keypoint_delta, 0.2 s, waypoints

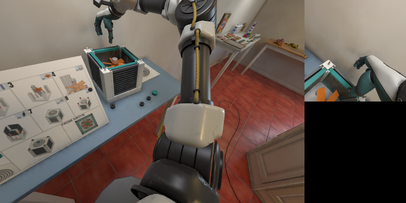R -197 254 644, -9 99 6, -78 -10 62, 68, tips 15 5 125, 23 87 125, 6 88 125, -10 40 66, -22 39 60. Base. Head -64 42. Camera 511, 13 72 68, 98 -18 0

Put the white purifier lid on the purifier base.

R500491499503501500497499507t500500500i500500500m500500500r500500500l500500499 B500500500 E501500
